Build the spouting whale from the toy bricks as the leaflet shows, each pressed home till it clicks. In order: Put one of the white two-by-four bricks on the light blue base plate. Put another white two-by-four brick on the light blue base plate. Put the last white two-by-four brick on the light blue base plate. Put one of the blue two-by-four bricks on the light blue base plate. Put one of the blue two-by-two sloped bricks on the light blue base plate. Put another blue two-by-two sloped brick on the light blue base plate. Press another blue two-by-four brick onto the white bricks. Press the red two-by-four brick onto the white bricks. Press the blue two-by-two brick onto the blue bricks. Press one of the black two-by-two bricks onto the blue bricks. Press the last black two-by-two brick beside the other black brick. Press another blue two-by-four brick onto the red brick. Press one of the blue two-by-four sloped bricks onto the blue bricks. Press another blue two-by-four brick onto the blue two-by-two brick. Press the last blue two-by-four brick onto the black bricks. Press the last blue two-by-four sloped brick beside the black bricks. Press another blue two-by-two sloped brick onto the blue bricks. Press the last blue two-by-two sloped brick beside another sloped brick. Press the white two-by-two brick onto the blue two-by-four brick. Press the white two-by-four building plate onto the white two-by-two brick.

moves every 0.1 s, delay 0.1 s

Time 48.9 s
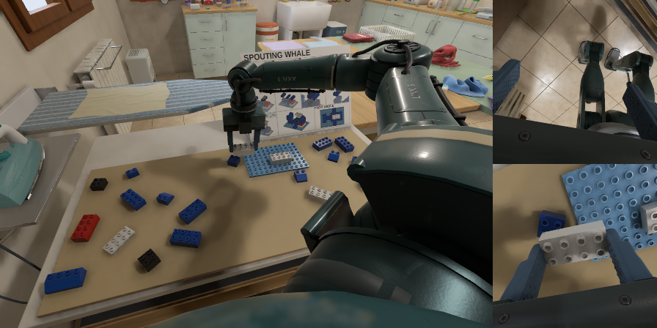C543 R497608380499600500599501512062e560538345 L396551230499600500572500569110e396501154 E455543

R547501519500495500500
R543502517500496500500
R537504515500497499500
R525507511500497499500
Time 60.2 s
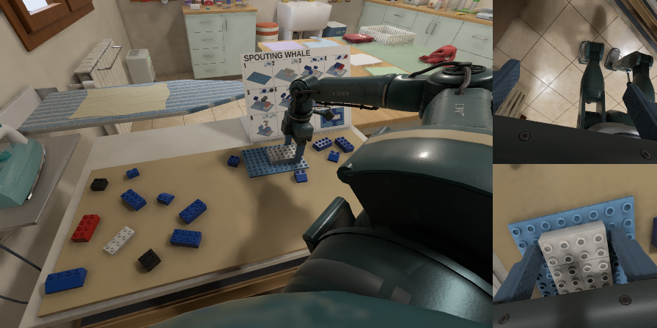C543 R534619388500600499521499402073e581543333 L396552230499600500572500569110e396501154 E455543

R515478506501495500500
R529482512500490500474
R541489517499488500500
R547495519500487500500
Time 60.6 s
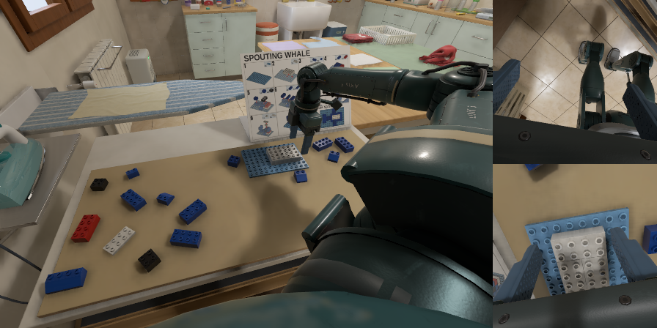C543 R540611390500600500528500404073e584543330 L396552230499600500572500569110e396501154 E455543

R545499517500487500500
R539500515500488500500
R529501512500491499500
R521501509501494499500
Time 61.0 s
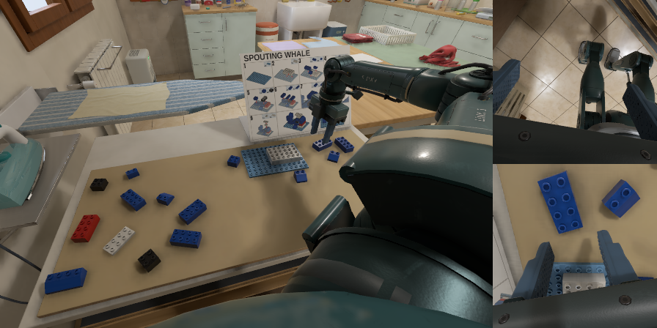C543 R558609397499600500545500411047e586543328 L396552230499600500572500569110e396501154 E455543

R511500505
hold
R500500500500500500500
hold
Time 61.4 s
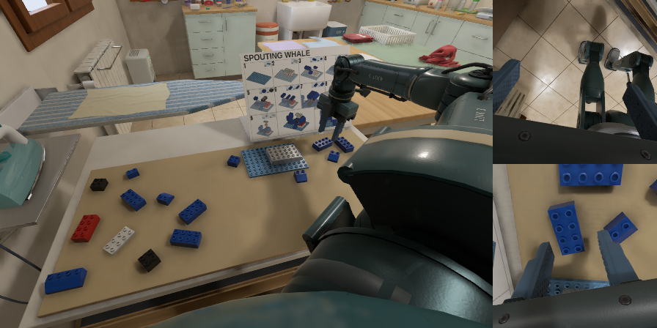C543 R564609400500600500549500413047e586543328 L396552230499600500572500569110e396501154 E455543

R499502500500500500497
R497510504500500500497
R495518507
R496516506
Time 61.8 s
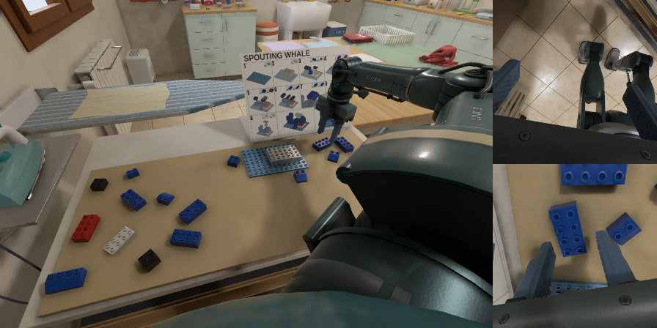C543 R563613401500600500550500413044e583543330 L396552230499600500572500569110e396501154 E455543

R499510503
R500509501
R500511500500500500495
R500511500
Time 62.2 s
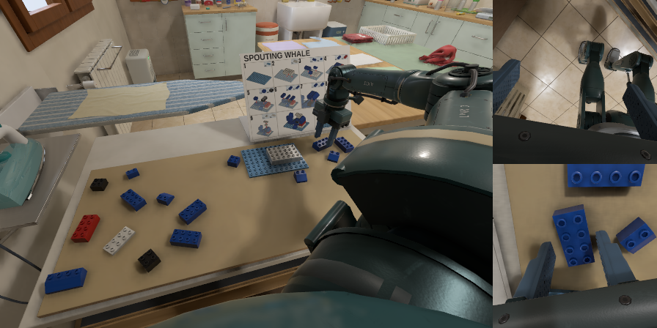C543 R563617402500600500550500413040e582543332 L396552230499600500572500569110e396501154 E455543

R500508500
R500505500
hold
hold
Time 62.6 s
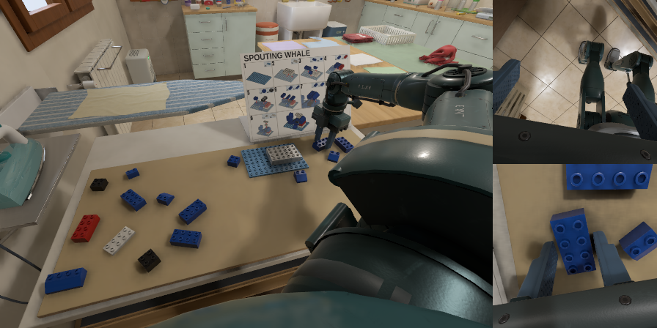C543 R563620402500600500550500413039e581543332 L396552230499600500572500569110e396501154 E455543

R500500500500500500480
hold
hold
hold
R500498500
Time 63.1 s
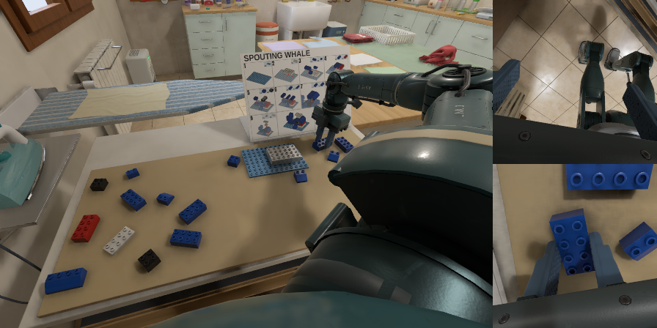C543 R563620402500600500550500413031e581543332 L396552230499600500572500569110e396501154 E455543

R500490500
R499481499
R492473496500501500500
R482472493500503500500
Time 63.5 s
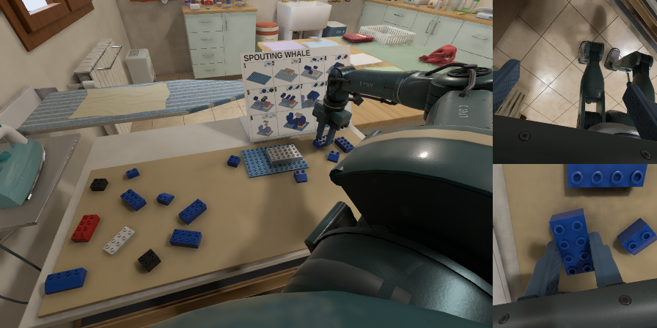C543 R563616402500600500550500413030e582543331 L396552230499600500572500569110e396501154 E455543

R468480489500505500500
R456490485499507500500
R450497482499508500500
R449500482500508500500
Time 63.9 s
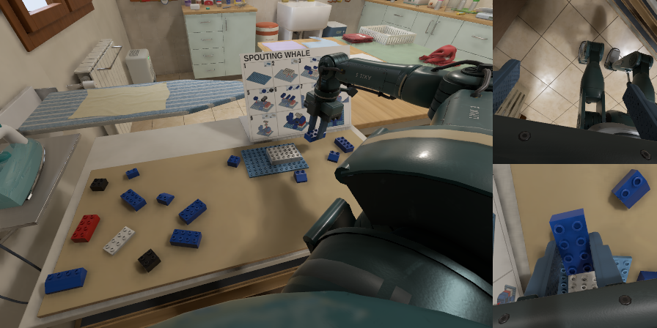C543 R550608397500600500543500410030e583542331 L396552230499600500572500569110e396501154 E455543

R450500481500507500500
R450500482500507500500
R450500482499508501500
R450500482499508501500e480496514 Le500500500
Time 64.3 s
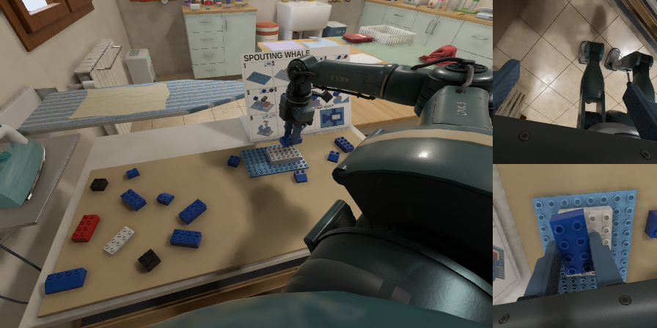C543 R529608390501600500533500406030e579542334 L396552230499600500572500569110e396501154 E455543

R456501484500507500500
R463503487500506500500
R474509490500504500500
R483510494500503501500
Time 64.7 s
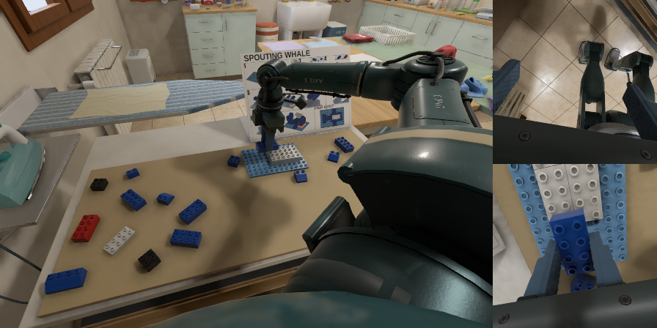C543 R510608384500600500523500403030e570541340 L396552230499600500572500569110e396501154 E455543

R492507497
hold
hold
hold
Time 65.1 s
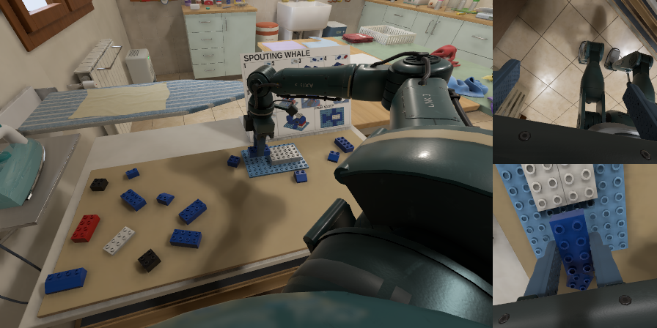C543 R506611382500600500521500402030e568541341 L396552230499600500572500569110e396501154 E455543

R501507500
R501514500
R502516501
R503512501
R502509500
